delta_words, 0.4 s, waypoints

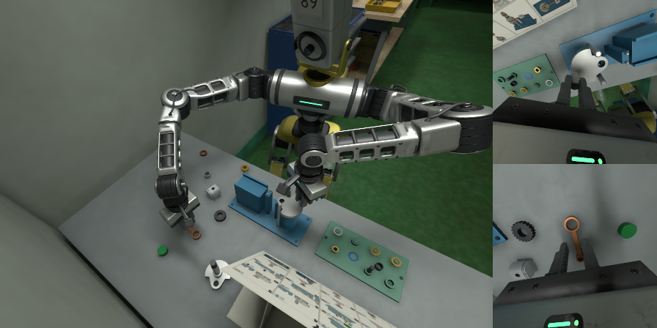R -237 707 369, 0 100 0, -68 0 -73, 26. L 130 584 368, 1 100 1, -41 0 91, 14. Base. Camera 764, -4 75 66, 100 5 0

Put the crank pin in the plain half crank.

R right 0 L left 49 up 5 away 37 ccw 1 close 14 B499500500
